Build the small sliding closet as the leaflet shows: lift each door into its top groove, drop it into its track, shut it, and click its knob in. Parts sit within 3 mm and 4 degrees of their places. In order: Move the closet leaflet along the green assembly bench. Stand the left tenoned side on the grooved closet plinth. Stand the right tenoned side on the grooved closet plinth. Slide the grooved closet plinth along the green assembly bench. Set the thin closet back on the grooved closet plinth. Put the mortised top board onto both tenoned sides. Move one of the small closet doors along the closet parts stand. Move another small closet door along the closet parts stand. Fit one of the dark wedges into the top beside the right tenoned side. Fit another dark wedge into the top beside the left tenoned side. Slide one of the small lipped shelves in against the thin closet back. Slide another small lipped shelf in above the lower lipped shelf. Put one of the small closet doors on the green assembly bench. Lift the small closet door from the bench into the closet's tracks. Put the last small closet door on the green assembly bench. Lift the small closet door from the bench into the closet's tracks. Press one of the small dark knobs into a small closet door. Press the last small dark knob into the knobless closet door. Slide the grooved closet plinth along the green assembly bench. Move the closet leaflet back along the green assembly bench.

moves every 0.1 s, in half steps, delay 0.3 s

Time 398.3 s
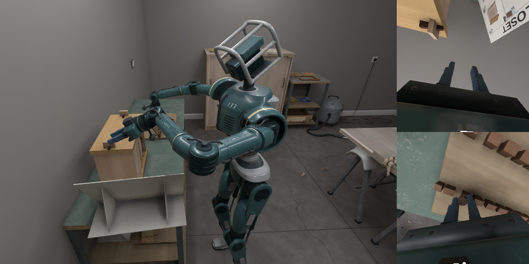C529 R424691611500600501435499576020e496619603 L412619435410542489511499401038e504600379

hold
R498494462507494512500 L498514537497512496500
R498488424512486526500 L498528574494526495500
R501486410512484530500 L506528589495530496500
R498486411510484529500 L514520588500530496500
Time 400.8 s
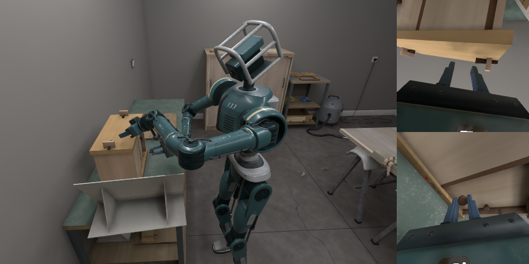C529 R433683505406533507468407516020e485650575 L412633472418551528467499405038e495605392

R493488404513484528500e486512422
R494490415510486525500
R496494443507490514500
R499498475504494506500
R499498493
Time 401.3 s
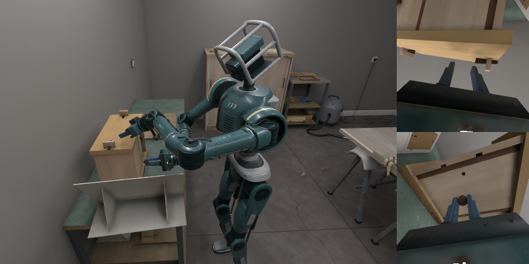C529 R431680477400505494495400501020e480656552 L412633472418551528467500405038e495605392

hold
R500500500
hold
hold
hold
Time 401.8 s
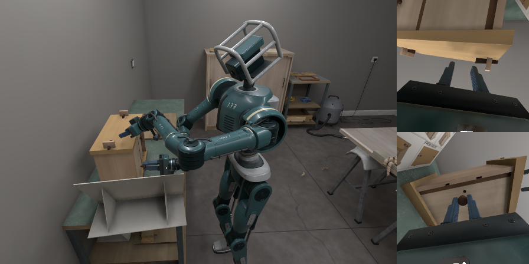C529 R431679469401498489502400498020e480656546 L412633472418551528467500405038e495605392

hold
R501500503 L499500502
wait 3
E497500
E481500
E451500
E421500
E402500
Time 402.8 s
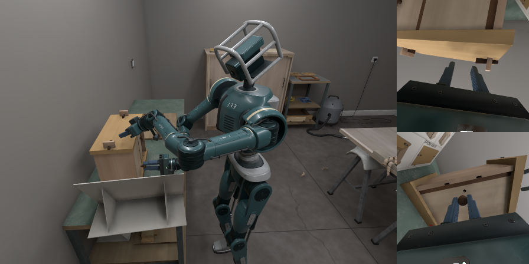C529 R431679469401498489502400498020e480657546 L411633472418551528467500405038e495605392

E403500
E425500
hold
hold
hold
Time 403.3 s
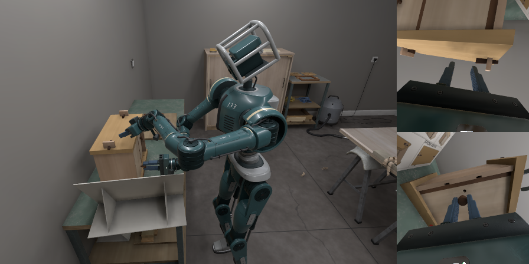C529 R431679469401498489502400498020e480657546 L411633472418551528467500405038e495605392

hold
hold
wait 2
R496494496
R493490493498498500500
R495492494
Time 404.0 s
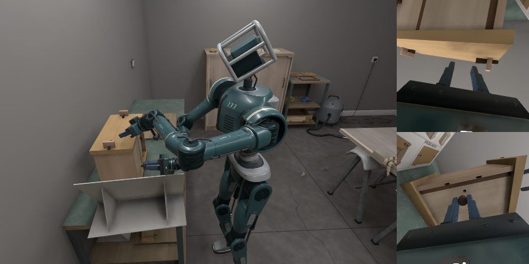C529 R431679469401498489502400498020e480657546 L411633472418551528467500405038e495605392

hold
hold
hold
R490498497 L500514498
R481496496 L500528498
R481496496 L498532498
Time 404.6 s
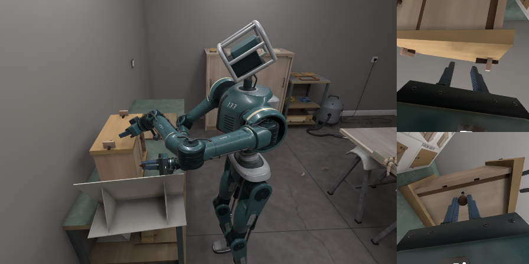C529 R430677468401498488502400499020e479656546 L411633472418551528467500405038e495605392

R484498498 L498528498
R486500497 L500522500
R488500497 L500516500
R490500499 L500512500
R490498499 L500516500500500500503
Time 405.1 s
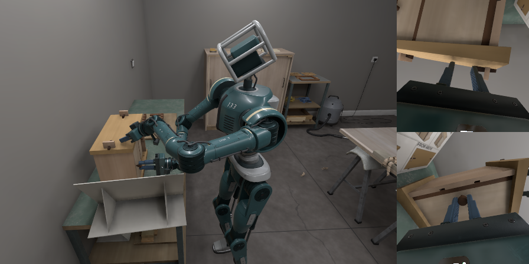C529 R426677467401498488502400499020e478655545 L411640472418550528467499405038e495609392

R488498499 L498518498500500498503
L498518498498498496497
hold
L498518498
hold
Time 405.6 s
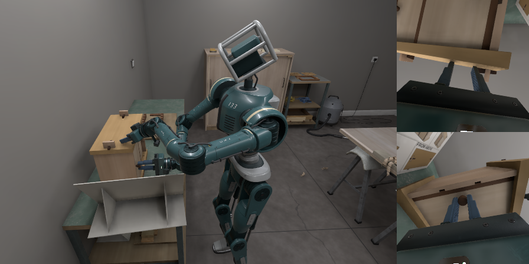C529 R425677467401498488502400499020e478655545 L412641472417549528467500406038e495611392

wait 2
L498518496498500496503
L498518496498500496503
L498518498498500496497
hold
R490498499
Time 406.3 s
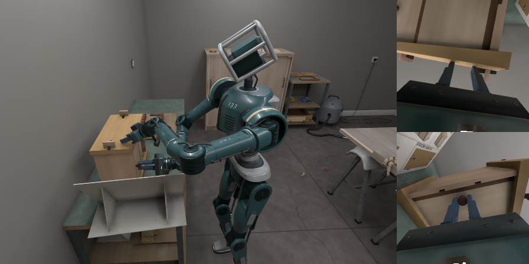C529 R425677467401498488502400499020e478655545 L412641472417549528468500405041e495611392

R498498500
R510498501
R518500502e500500502
R521502504 L500518498498500496503
R512502503 L500518498498500496503
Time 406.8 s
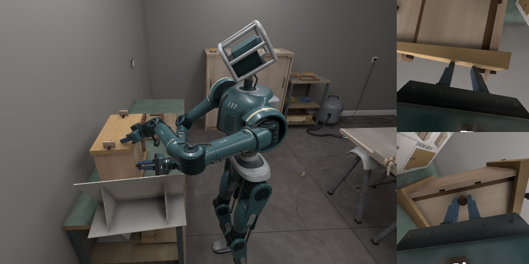C529 R425677467401498488502400499020e478655545 L411641472417548528467500405038e495611392

R504504502500500500500
L500518500497500494497
R500500498
L498518498
hold
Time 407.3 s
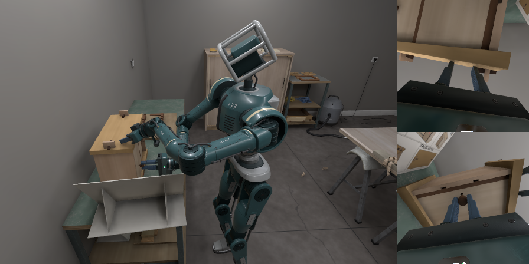C529 R429677468401497488503400499020e478655546 L411641472417548529467500406041e495611391

R498502500
hold
L500518498498498496503
L500518498498498496503
R496502500
L500518500498500496497
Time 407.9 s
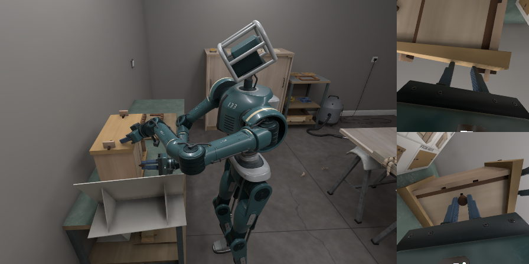C529 R429676468401497488503400499020e479655546 L411641472417549529467500406038e495611392

hold
hold
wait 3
R488504499 L500518498497500494503
R478506500 L500518498497500494503
R478504500
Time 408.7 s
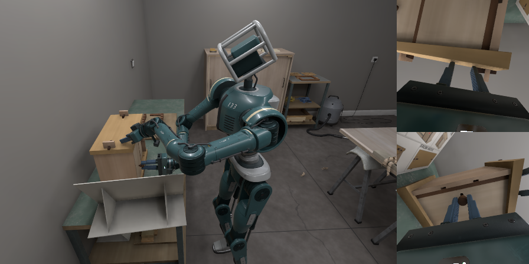C529 R429677468401497488503400499020e479655546 L411641472417548528467500405038e495611392

R484502500 L498518498498500496497
R488502499
R490502499
R492502499
hold
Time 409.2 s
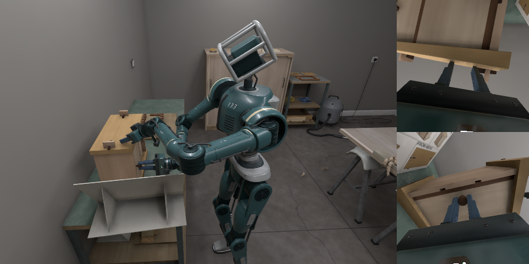C529 R425677468401497488503400499020e478655545 L411641472417548529467500406041e495611392

hold
R498500500
L500518498498498496503
L500518498498498496503
L500518500497500494497
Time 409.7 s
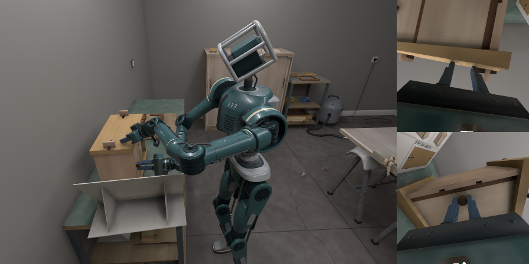C529 R424677467401497488503400499020e478655545 L411641472417548529467500406038e495611392

hold
hold
hold
R494502499 L500520498
R490502499 L502520498
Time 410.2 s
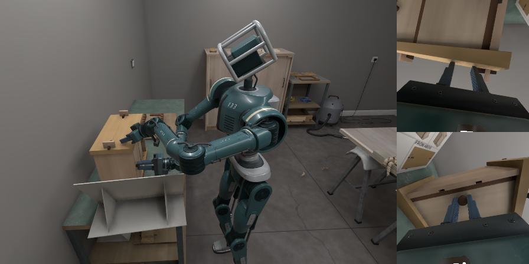C529 R424677467401497488503400499020e478655545 L411641472417549528467500406038e495610392

R486502499 L502522498
R482502498 L502522498498500496503
R478502498 L502524498498500496503
R474502499 L500524498497498494503
L498524498497498494497
hold
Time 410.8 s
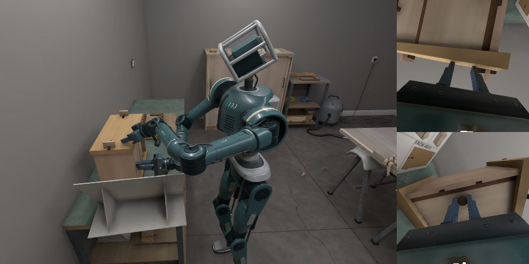C529 R423677467401497488503400499020e478655545 L413641472417548529467500406041e496611391

hold
R486502501 L494524497
R494502501 L492524497
R500502502 L492524497
R506502501 L494524499497500494503
R506502501 L498524498497500494503
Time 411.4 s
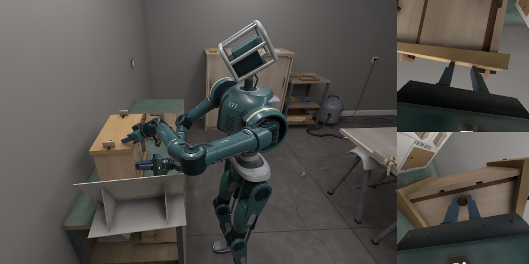C529 R423677467401497488503400499020e478655545 L413641472417548528468500405038e496611391

hold
L500524498497500494497
hold
hold
hold
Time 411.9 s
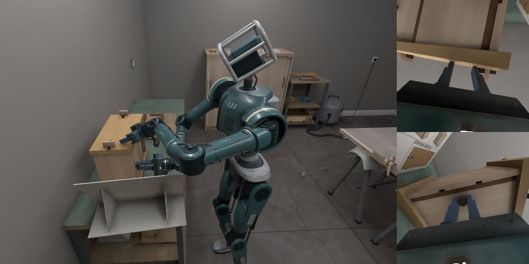C529 R423677467401497488503400499020e478655545 L411641472417548528467500405041e495611391

hold
R504502502500500500512
L500524500497498494503
L500524500497498494503
L500524498497500494503
R510502501e498498500 L500518496497500494503
R536502502e502504504 L500508498497500494503
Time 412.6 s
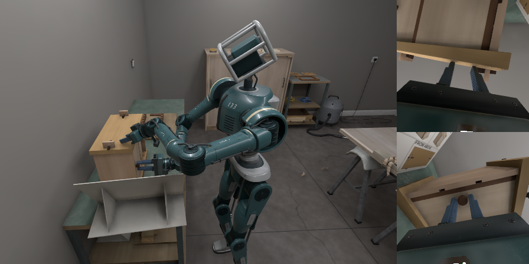C529 R424677468401497488503400499032e478655545 L411641472417548528467500405038e495611392

R551504507504500498540e509508511 L500490500497500494497
R552510515512498497540e510506517 L500466500
R538512518520494496540 L514450484500498498500
R516518520530490495540 L540458458502494496500
R500520522534490495540 L556466436501492494500
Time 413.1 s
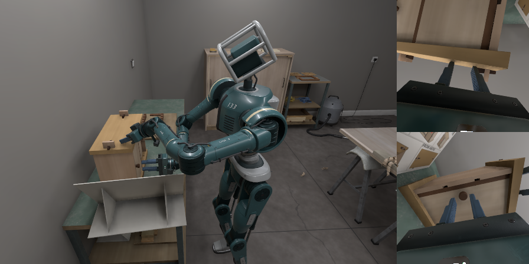C529 R431678468401498488502400498036e479656547 L411640471418550528467499405038e495610392

R494522523535490492540 L565470427501490494500
R495522525535490492538 L568472423503488494500
R497522526533490493500 L568472423503490494500
R496520524535490492500 L570472420501490494500
R496522524535490492500e488472521 L570472420501488494500
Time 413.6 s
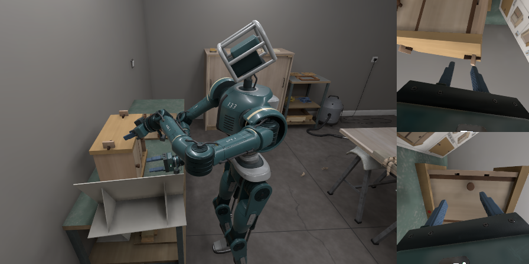C529 R435682474402508481498404471081e478653555 L422629459418552524473502404038e503602380

R497522526535490492500 L568474421501488492500
R497522526535490492500 L566474421501490494500
R497522526533490493500 L566474419499490494500
R495522527533492493500 L566472417499490494500
R497522526535490492500 L566472417499490494500
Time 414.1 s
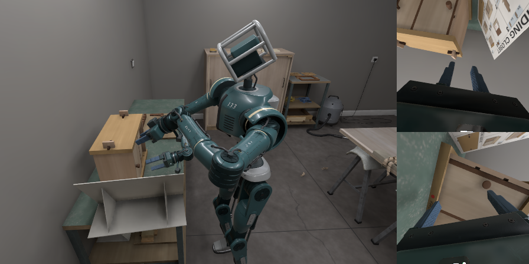C529 R434688482405522476496420440110e476646562 L442621437419557516483505401038e522598363

R497522526535490492500 L564472415499488494500
R497522526533490493500 L564474417497488494500
R497522528535490492500e489474507 L566474415497488494500
R497520528535490492500 L568476417497488494500
R497520526533492493500 L570478420497488494500
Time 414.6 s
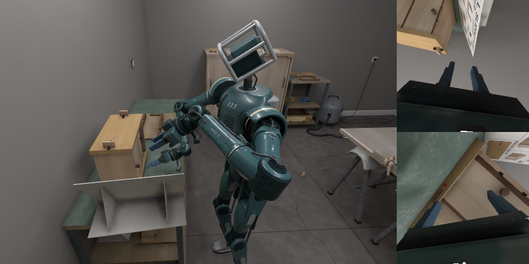C529 R434695489410536477499445417110e474640567 L460613415421560508493505400038e548597352

R497520528535492492500 L574480422497486492500
R497522530535490492500 L576482422497484492500
R497520528533490493500 L579484424497484492500
R497520526533492493500 L581484425499484492500
R498514520525494493500 L581484427499484492500e567534523
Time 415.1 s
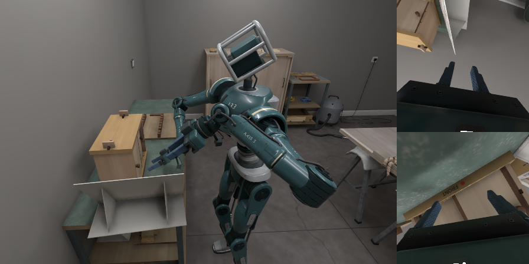C529 R433700497414549484504476403110e472634569 L479607392424565498506503400038e575601351

R499508510514496497500 L575488432497484492500e552534521
R498502504 L559490448497488494500
L531494471
L511498487500496498500
hold
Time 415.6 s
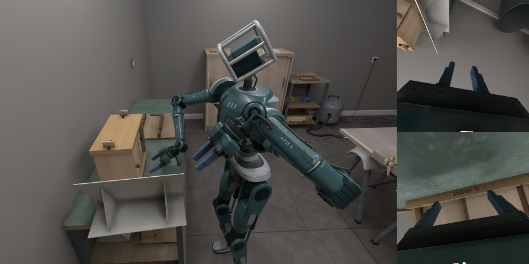C529 R432705503418557491511501401110e470630569 L501602373430569485520500402038e595609356

hold
hold
hold
hold
hold
R502500500
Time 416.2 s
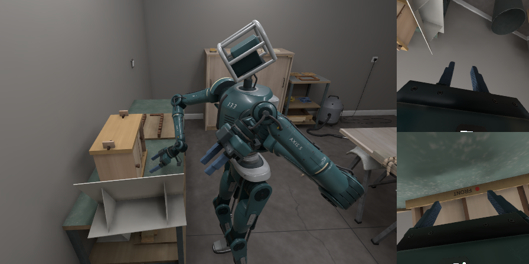C529 R432705503418557491511501401110e470630569 L505602369431571483524500403038e598610358

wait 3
R480516500
R460530498
R457528496502498498500
R463520496
R470510497500500500500e493496487 L502500500
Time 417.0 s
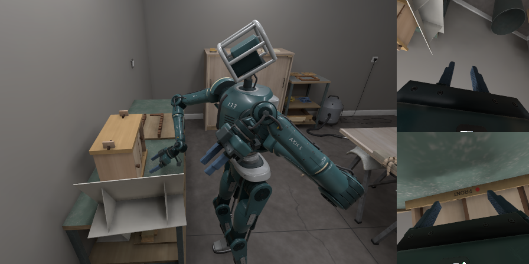C529 R430706503418557491511501401110e470631568 L505602369431571483524500403038e598610358

R474502497
R468498497500502500500
R455494497
R447494497498502504500
R451496497498504504500
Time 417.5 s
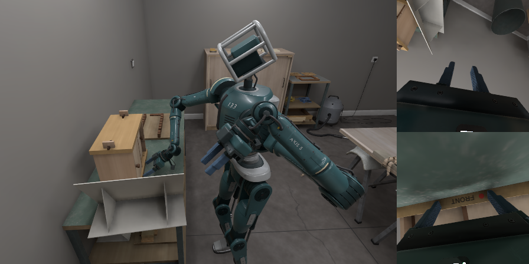C529 R423712502419558492511501401110e469632564 L506602369431570483524500403038e598611358

R456496499500504502500
R458496498500504502500
R456496499
R454496499500504502500
R453494497
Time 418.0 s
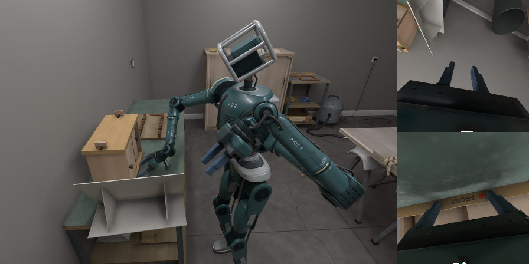C529 R414711501419558493510501400110e468631562 L506602369431570483524500403038e598611358

R458494498500504504500
R468494501
R478496502
hold
hold
